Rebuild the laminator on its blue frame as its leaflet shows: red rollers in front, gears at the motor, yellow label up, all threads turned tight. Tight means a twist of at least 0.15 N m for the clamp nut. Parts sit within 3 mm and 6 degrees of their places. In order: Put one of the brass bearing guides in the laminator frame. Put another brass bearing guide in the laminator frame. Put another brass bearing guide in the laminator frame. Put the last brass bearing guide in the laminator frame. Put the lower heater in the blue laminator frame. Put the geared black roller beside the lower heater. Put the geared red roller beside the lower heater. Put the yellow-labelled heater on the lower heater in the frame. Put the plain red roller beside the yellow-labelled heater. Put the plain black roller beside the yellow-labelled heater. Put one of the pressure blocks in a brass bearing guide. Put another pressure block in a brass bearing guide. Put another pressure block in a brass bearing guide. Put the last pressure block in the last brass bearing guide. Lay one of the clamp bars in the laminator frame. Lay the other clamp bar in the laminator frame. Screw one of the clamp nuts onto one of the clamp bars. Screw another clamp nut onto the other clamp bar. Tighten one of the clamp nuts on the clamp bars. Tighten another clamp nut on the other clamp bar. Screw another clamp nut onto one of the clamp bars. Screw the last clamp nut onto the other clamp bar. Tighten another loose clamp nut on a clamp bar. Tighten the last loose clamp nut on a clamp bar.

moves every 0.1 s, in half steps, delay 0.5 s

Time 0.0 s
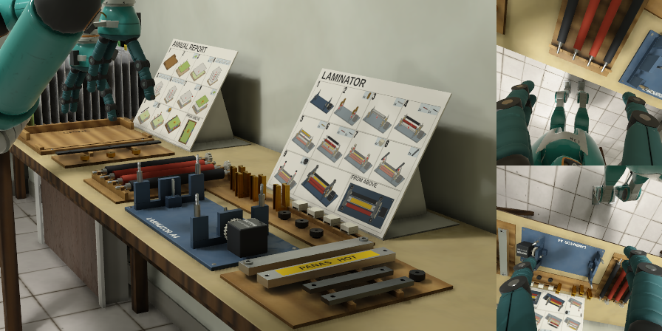C514 R444552621501600500424501566126t500425646i512574647m488574647e438511549 L415577692501600500576499435126t500575645i512426647m488426647e353529732

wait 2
R504502500502502501500
R509504501503502502500
R516508501505504503500e516520493
R522512502507506504500e523530493
R526518507507506507500e529536495
R529522511509508508500e534540498
R529526513509508508500e538544500
R528532520508506510500e541546509
R527536528506504509500e547548519
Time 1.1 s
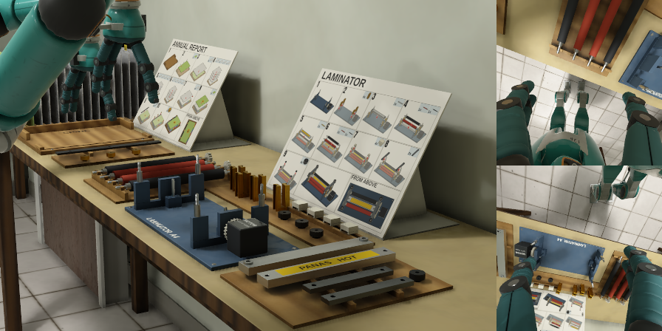C514 R446554621499600503426497567126t500425646i512574647m488574647e439513548 L415577692501600500576499435126t500575645i512426647m488426647e353529732

R525536536503502507500e548544529
R519538545501500506500e547538538
R514538549500498504500e545536544
R508536552497496501500e541526551
R504534554497496498500e536516555
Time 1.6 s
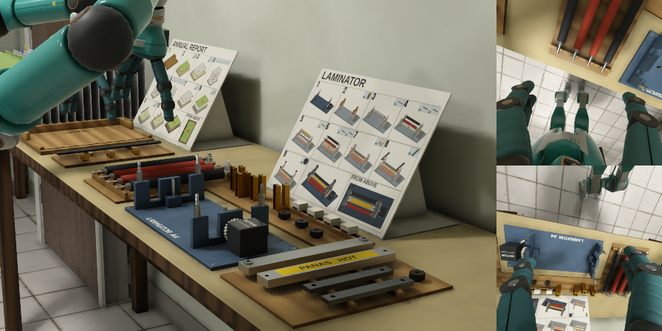C514 R454561625491599511431485571126t500425646i512574647m488574647e449524548 L415577692501600500576499435126t500575645i512426647m488426647e353529732

R499530558494494494500e533508560
R498528553493494493500e526500561
R498522546494494491500e519496556
R496516540493494489500e514490553
R497512536493494489500e510486548
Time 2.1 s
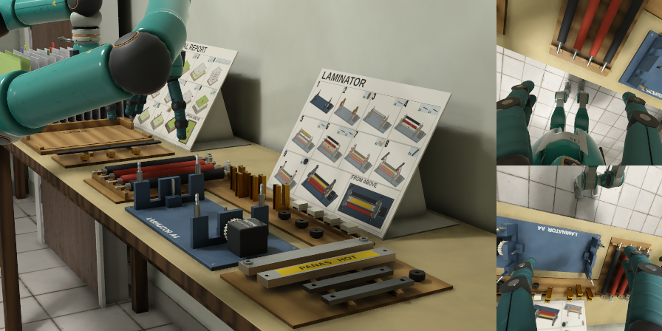C514 R458571639487599511431483570126t500425646i512574647m488574647e463535562 L416577692501600500576499435126t500575645i512426647m488426647e353529732

R498510529495496490500e506488539
R498508522496498491500e503488530
R499504516497498493500e501488522
R499500509498498496500
hold
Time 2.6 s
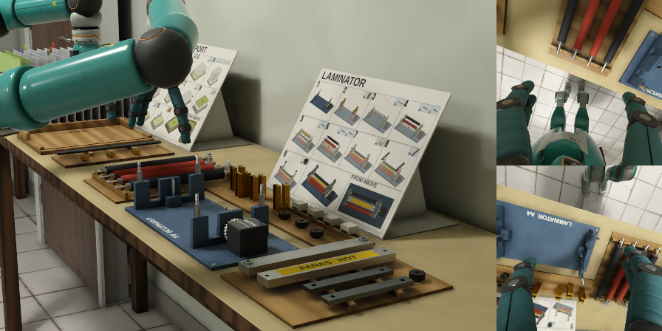C514 R458577652495600503426494567126t500425646i512574647m488574647e469534578 L415577692500600500576499435126t500575645i512426647m488426647e353529732

hold
R500500500
hold
hold
B500498499
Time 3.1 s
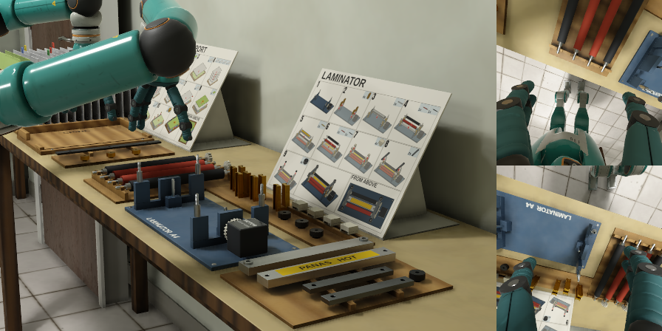C514 R458578656500600500425500566126t500425646i512574647m488574647e469531583 L415577692501600500576499435126t500575645i512426647m488426647e353529732

B502495496
B503490493
B505485489
B506481486
B507477483
B508473480
B509470478
B509467476
